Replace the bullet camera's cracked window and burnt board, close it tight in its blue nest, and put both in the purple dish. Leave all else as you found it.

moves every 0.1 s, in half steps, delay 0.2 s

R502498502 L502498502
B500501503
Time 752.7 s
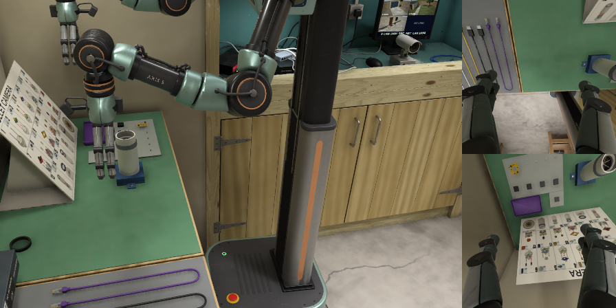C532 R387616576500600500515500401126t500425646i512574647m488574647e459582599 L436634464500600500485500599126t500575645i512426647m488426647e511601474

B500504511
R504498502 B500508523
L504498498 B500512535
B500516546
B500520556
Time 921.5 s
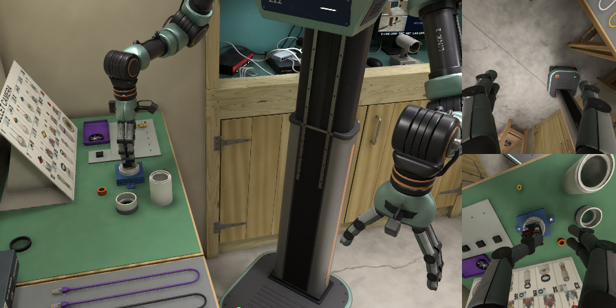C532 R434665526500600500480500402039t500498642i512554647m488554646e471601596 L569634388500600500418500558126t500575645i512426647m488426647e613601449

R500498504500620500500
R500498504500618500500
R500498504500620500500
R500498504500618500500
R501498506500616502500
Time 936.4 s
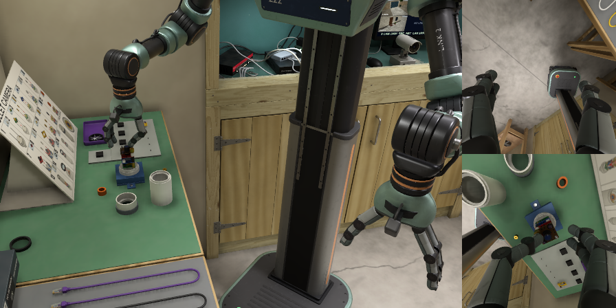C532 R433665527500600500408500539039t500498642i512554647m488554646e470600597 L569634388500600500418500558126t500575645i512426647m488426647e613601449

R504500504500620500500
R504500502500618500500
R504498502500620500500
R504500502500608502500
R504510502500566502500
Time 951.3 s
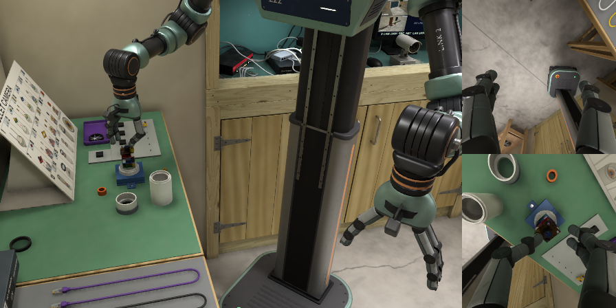C532 R433665527500600500419500559039t500498642i512554647m488554646e470600597 L569634388500600500418500558126t500575645i512426647m488426647e613601449

R500510502500492500500
R496508504500452500500t500496502
R496508504500410500500t500493504
R496506502500386500500t500490505
R498508500500380500500t500488507
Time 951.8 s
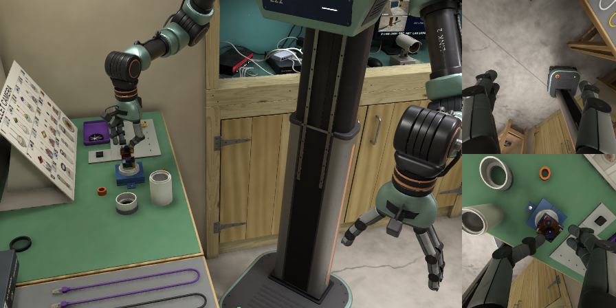C532 R434666527500600500412500547037t500500640i512554647m488554646e471601597 L570634387500600500418500558126t500575645i512426647m488426647e613601449

R498508500500380500500t500488507
R500508500500382500500
R502510500502378500500
R504510500502388500500
R504500502500426498500t500492505
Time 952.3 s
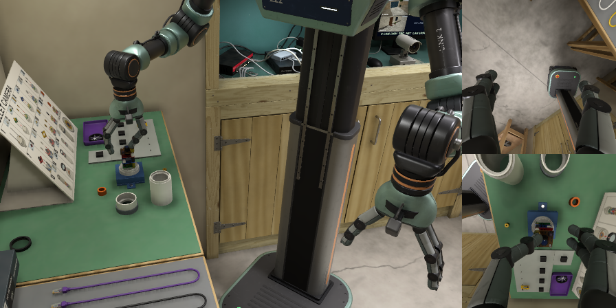C532 R433665526500600500410499457040t500497643i512554647m488554646e471601596 L570634388500600500418500558126t500575645i512426647m488426647e613601448

R501490506500470498500t500494504
R491484513t500497502
R480482518t500504498
R474486521t500506496
R474494521t500506496
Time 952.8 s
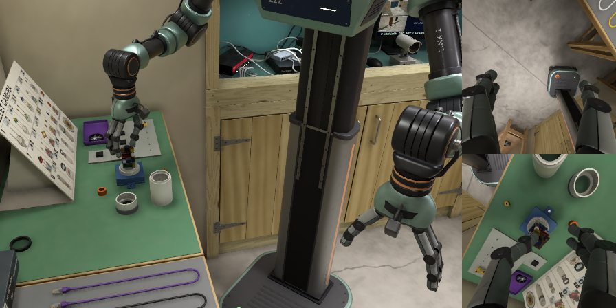C532 R433664526500600500444500417046t500491647i512554647m488554646e469600597 L569634387500600500418500558126t500575645i512426647m488426647e613601448

R482498514
hold
hold
hold
hold
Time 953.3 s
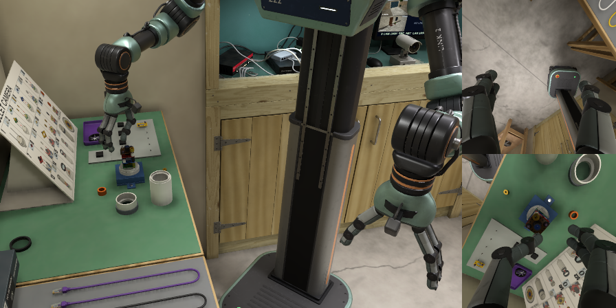C532 R427662530500600500444500417039t500498642i512554647m488554646e464595600 L569634388500600500418500558126t500575645i512426647m488426647e613601449

R506504503496498502500t500486502i500496500m500495500
R510508503494496503500t500475497i500488497m500487496
R510506505t500473490
Rt500480487i500487491m500486490
Rt500492490i500486486m500487487
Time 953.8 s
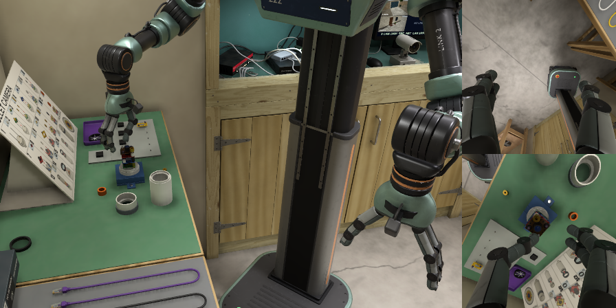C532 R429664530499600498446497416047t500482642i512547645m488546645e465594602 L569634388500600500418500558126t500575645i512426647m488426647e613601449

Rt500499495i500488488m500488489
Ri500490493m500490494
Ri500490498m500491498
Rt500501499i500488499m500487499
Rt500504500i500489500m500492500
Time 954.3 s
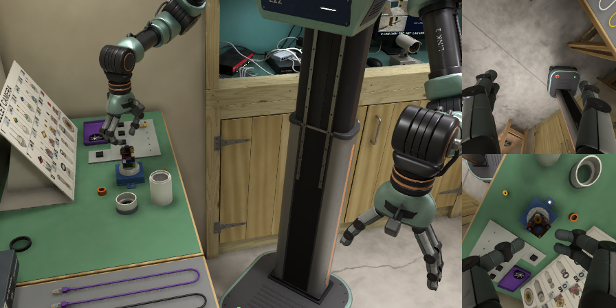C532 R429664530499600498446497416039t500471630i512528631m488527631e465594602 L569634387500600500418500558126t500575645i512426647m488426647e613601449

Rt500508501i500495500m500495500
Rt500511501i500496500m500497500
Rt500504498i500496498m500495498
Rt500500499i500498500m500498500
Rt500503500
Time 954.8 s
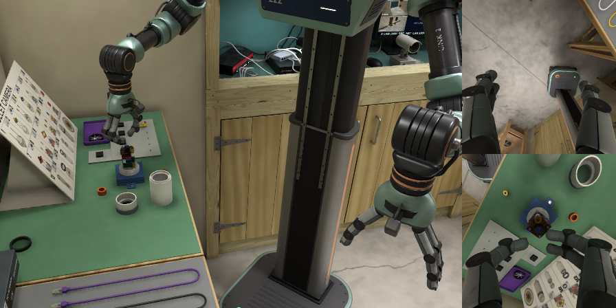C532 R429664530499600498446497416020t500479630i512517631m488517631e465594602 L569634388500600500418500558126t500575645i512426647m488426647e613601449

hold
Rt500507498i500495498m500495498
Rt500502500i500500499m500501500
Ri500501500m500501500
hold
